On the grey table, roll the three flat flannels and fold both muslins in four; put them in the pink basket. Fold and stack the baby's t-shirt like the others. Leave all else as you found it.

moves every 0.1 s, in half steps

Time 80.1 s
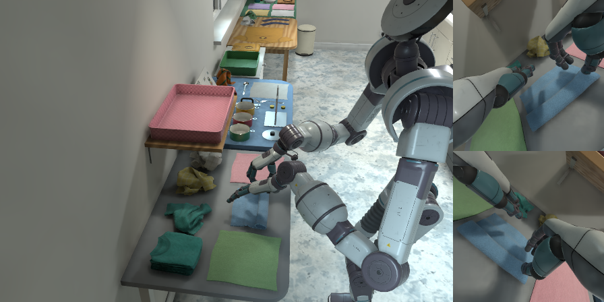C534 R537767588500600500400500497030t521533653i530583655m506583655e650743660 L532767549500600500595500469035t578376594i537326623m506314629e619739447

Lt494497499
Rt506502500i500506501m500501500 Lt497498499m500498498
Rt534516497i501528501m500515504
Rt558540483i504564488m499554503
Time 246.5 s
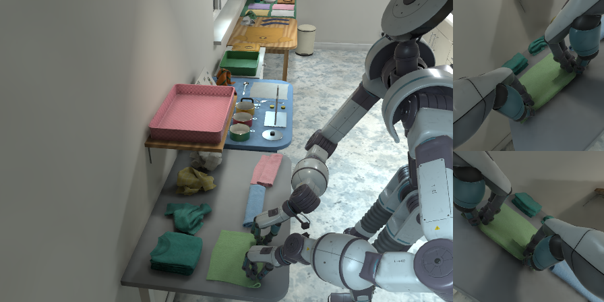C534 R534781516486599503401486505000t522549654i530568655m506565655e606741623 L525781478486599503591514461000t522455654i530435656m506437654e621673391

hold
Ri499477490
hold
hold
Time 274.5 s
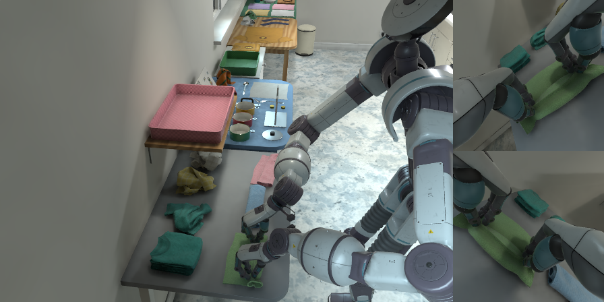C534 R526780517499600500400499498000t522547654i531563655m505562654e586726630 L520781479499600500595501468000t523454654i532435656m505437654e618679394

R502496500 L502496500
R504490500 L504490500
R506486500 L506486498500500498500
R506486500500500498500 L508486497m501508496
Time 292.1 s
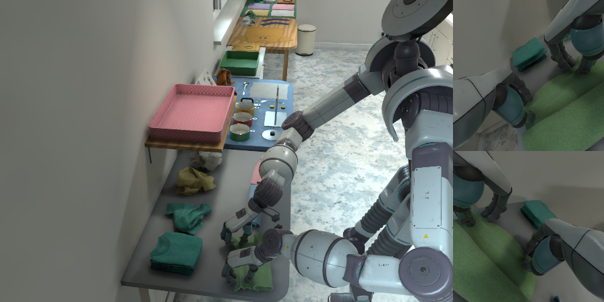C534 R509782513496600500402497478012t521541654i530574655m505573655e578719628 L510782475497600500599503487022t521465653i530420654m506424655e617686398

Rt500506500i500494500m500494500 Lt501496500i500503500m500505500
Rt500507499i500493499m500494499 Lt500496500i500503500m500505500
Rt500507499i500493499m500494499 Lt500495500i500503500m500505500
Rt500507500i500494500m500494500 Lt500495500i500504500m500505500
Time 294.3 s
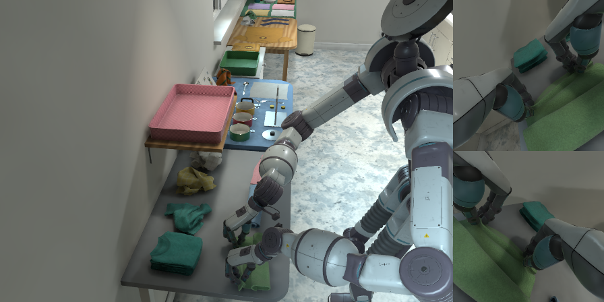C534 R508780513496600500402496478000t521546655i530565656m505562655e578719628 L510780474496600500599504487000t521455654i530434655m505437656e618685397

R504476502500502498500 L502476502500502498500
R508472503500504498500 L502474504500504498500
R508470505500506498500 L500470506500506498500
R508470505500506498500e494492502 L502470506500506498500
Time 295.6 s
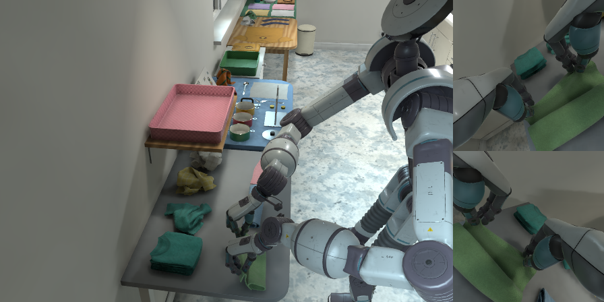C534 R512769515498600500401498485000t521547655i530565656m505562655e577717629 L511769476498600500598502481000t521455654i530434655m505438656e616677394

R494474502500502500500 L492472503500502500500
R488452505500504498500 L484450505500504500500
R486440507500504498500e480478501 L478440507500504498500
R486440507500504498500e478476502 L480442507500504498500
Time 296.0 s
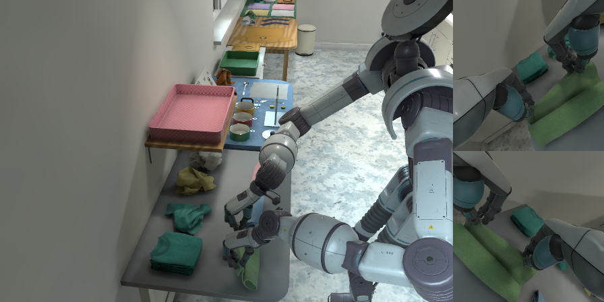C534 R510761516499600500401499486000t521547655i530565656m505562655e574714630 L508761477498600500598501479000t521455654i530434655m505438656e614674394

R486438507500506498500e478476500 L478440507500506498500
R486438505500506498500e480476497 L478438507500506498500
R486440505 L480440507
R484442507502504500500 L480442507502504498500
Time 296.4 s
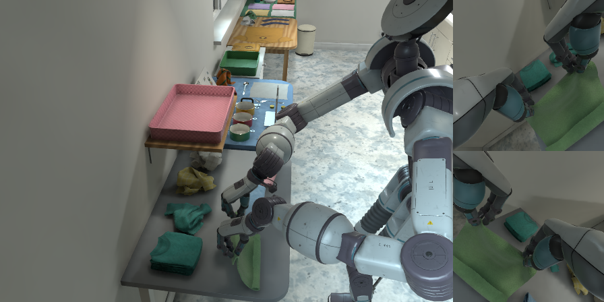C534 R507749517500600500401499490000t521547655i530565656m505562655e570710629 L504749478499600500597500476000t521455654i530434655m505438656e612671393

R483444509500506498500 L479444509
R481446509 L475446510500504500500e480490503
R481450511500504500500 L475450512500504500500
R481450511502504500500e480472499 L473450510500504500500
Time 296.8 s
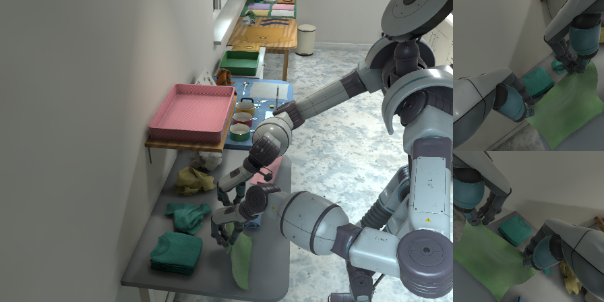C534 R503738519500600500400500493000t520547655i530565656m505562655e567706629 L499738480500600500596500473000t521455654i530434655m505438656e608669394

R479448509e480470499 L475450512500504498500
R477448510500504500500e480470499 L473448512500504500500
R481452509500504500500 L475450512500504500500
R481454509 L477456510500504500500
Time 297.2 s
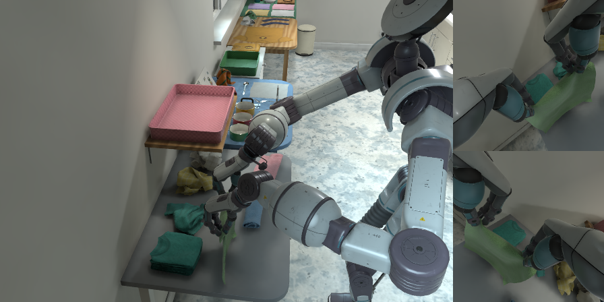C534 R499728521500600500400500496000t520547655i530565656m505562655e563700629 L494728482500600500595500470000t521455654i530434655m505438655e604670396

R488470505500502500500 L484470505
hold
hold
hold
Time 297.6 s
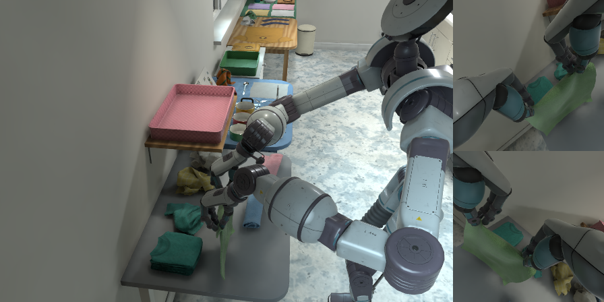C534 R498724522500600500400500497000t520547655i530565656m505562655e562699629 L492724483500600500595500469000t521455654i530434655m505438655e602670397

hold
hold
hold
hold
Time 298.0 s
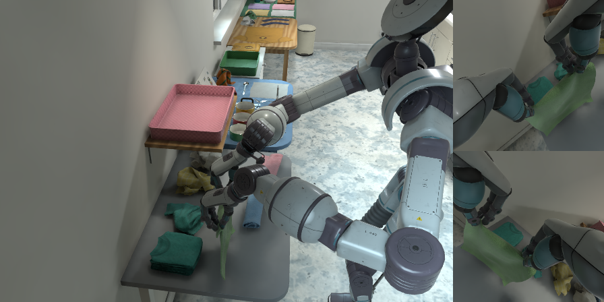C534 R498724522500600500400500497000t520547655i530565656m505562655e562698629 L492724483500600500595500469000t521455654i530434655m505438655e602670397

hold
hold
hold
hold
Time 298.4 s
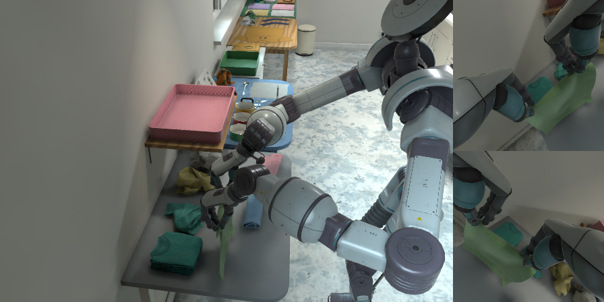C534 R498724522500600500400500497000t520547655i530565656m505562655e562698629 L492724483500600500595500469000t521455654i530434655m505438655e602670397

hold
hold
hold
hold
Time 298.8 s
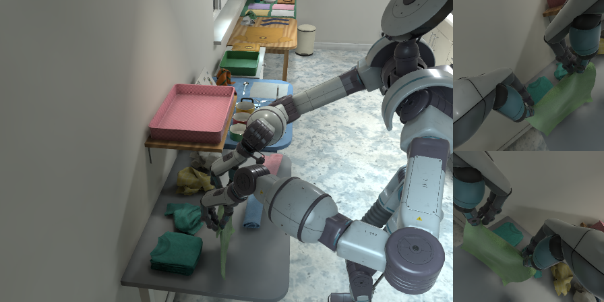C534 R498724522500600500400500497000t520547655i530565656m505562655e562698629 L492724483500600500595500469000t521455654i530434655m505438655e602670397

hold
hold
hold
hold
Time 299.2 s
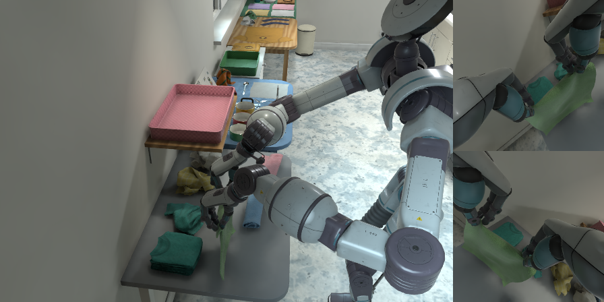C534 R498724522500600500400500497000t520547655i530565656m505562655e562698629 L492724483500600500595500469000t521455654i530434655m505438655e602670397

R484502503 L484504503
R466506506 L466506506
R456508507 L456510507
R454510507 L454510505
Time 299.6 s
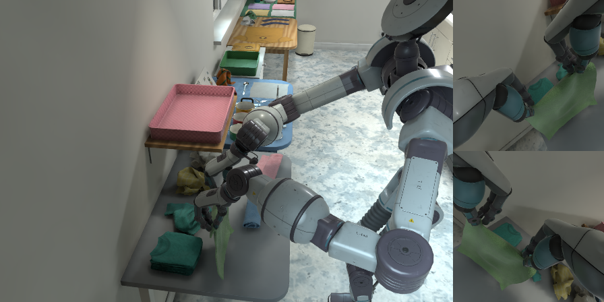C534 R491725523500600500400500497000t520547655i530565656m505562655e561698628 L486725484500600500595500469000t521455654i530434655m505438655e598674400

R456508507 L458510505
R462508507e494488498 L462508507
R478512504 L478512504
R492520501 L492520501
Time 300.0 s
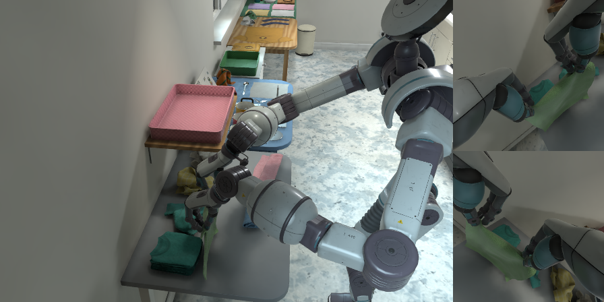C534 R485727524500600500400500497000t520547655i530565656m505562655e560696627 L479727485500600500595500469000t521455654i530434655m505438655e593678404

R502526500 L502526500
R508524499 L508524499
R526518496 L526518496
R548516493 L548514493
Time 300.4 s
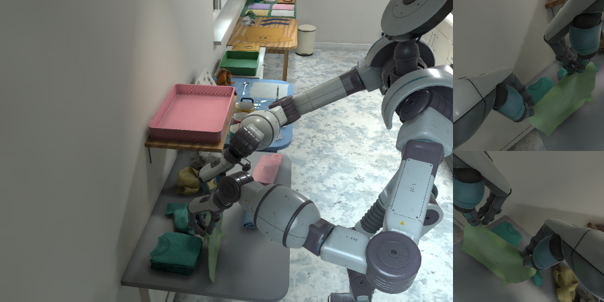C534 R488732523500600500400500497000t520547655i530565656m505562655e562699628 L483732485500600500595500469000t521455654i530434655m505438655e595679403

R560510492 L560510492
R562510492e513518509 L561510490
R556514492e511514507 L554514492
R546520493 L546520493
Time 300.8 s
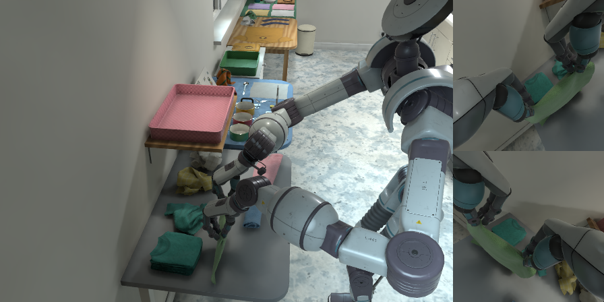C534 R500734521499600500400499497000t520547655i530565656m505562655e565703630 L494734483500600500595500469000t521455654i530434655m505438655e603673397

R542524493 L542522495
R538524495 L540522495
R526512496 L526512496
R510504499
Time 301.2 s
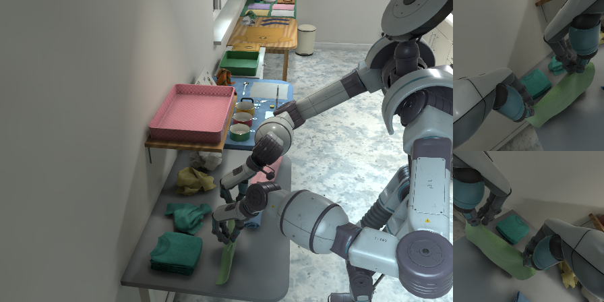C534 R506738521500600500400500497000t520547655i530565656m505562655e568707630 L501738482500600500595500469000t521455654i530434655m505438655e608670394

hold
hold
hold
hold
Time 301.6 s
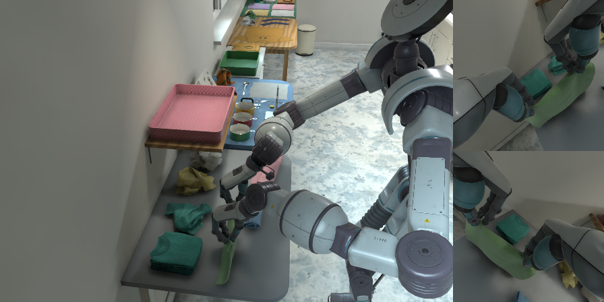C534 R506738521500600500400500497000t520547655i530565656m505562655e568707630 L501738482500600500595500469000t521455654i530434655m505438655e608670394

hold
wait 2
R500500500
hold
hold
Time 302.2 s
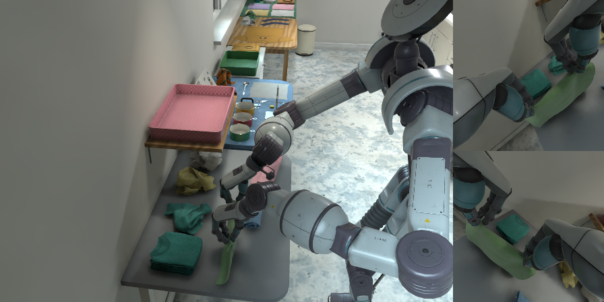C534 R506738521500600500400500497000t520547655i530565656m505562655e568707630 L501738482500600500595500469000t521455654i530434655m505438655e608670394

R520516497 L520518497
R540536493 L538536495
R552548492e522528506 L552548492
R548544493 L550544493
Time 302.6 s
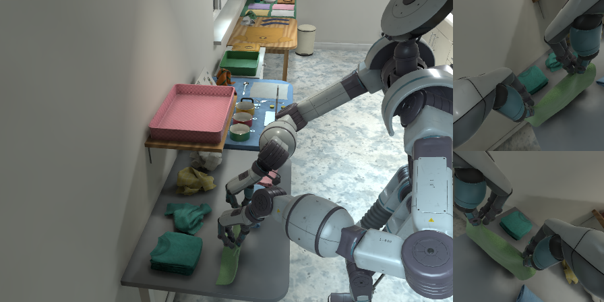C534 R513744520500600500400500497000t520547655i530565656m505562655e571711631 L507744481500600500595500469000t521455654i530434655m505438655e612668392

R548544495 L550544493
R550546493 L550546495
R548544493 L550546495
R548544493e522522502 L548546493
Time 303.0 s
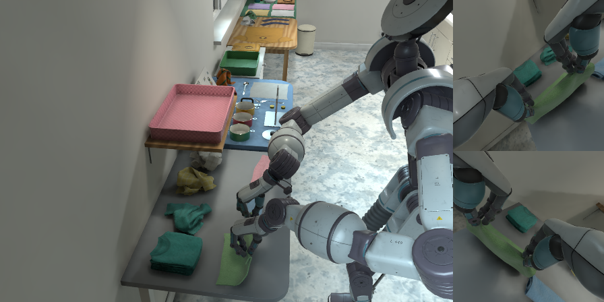C534 R522753518500600500400500497000t520547655i530565656m505562655e576716631 L517753480500600500595500469000t521455654i530434655m505438655e617664390

R548546495e522522502 L550546493
R548546493e524524502 L548544493
R550546493e526526500 L550544495
R550546493e526526500 L548544493
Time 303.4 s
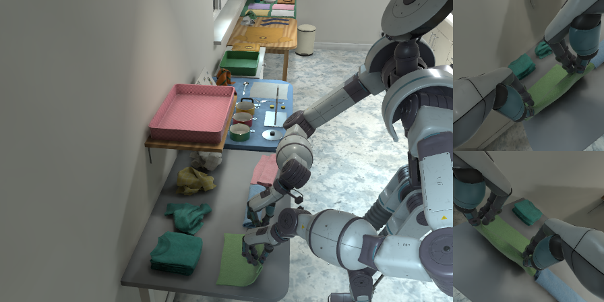C534 R532762517500600500400500497000t520547655i530565656m505562655e581721631 L527762478500600500595500469000t521455654i530434655m505438655e620662389

R548544495e526524500 L548544493
R550548495e528524498 L550546493
R548544493 L550546495
R546544493500500498500 L546544495
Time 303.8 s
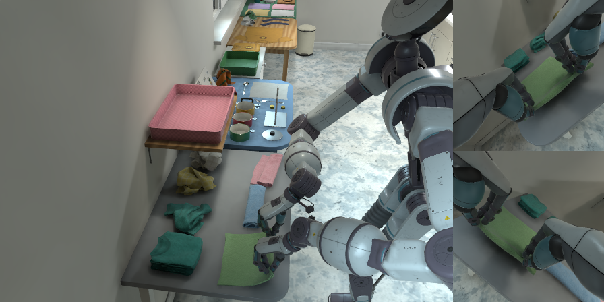C534 R542771516500600500400500497000t520547655i530565656m505562655e587726631 L537771477500600500595500469000t521455654i530434655m505438655e623661388

R528532496499500492500 L528534496497500492500
R510520499499500486500 L508518497497500484500
R496510500497500480500 L496510500497500480500
R496512500497500480500 L496512500497500480500
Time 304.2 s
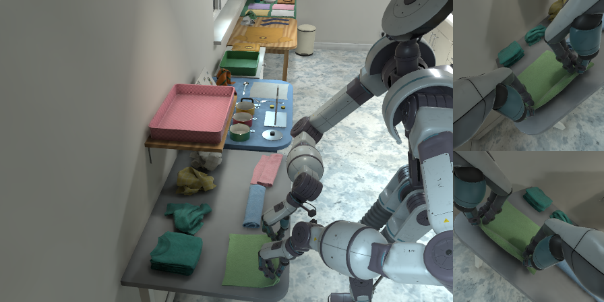C534 R546776515508600499400508497000t520547655i530565656m505562655e590728631 L540776476508600498595492469000t521455654i530434655m505438655e623664389

L498508502499500488500
R500502500500500496500
hold
hold
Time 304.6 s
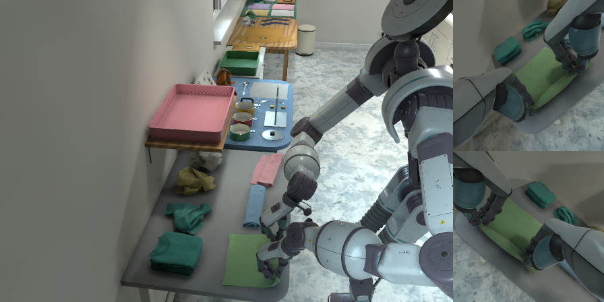C534 R546777515514599498401514497000t520547655i530565656m505562655e590728630 L541777477514599498594487469000t521455654i530434655m505438655e622666389

hold
R492502501500500504500e492494503 L492502501500500504500e496498500
R486504501501500508500 L488504501500500506500
R484506503501500510500 L486506501501500508500
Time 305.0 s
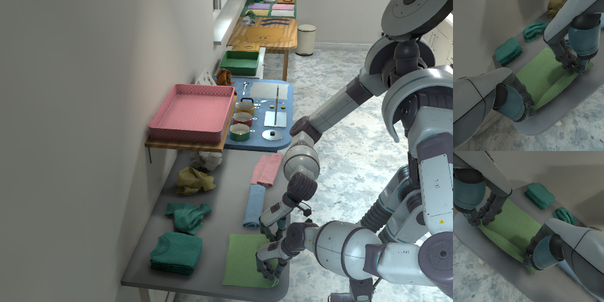C534 R544777515511599499401511497000t520547655i530565656m505562655e588728631 L539778477511599498595489469000t521455654i530434655m505438655e621666389

R490508503501500508500 L488508503503500510500
R494506500500500506500
hold
L500500500
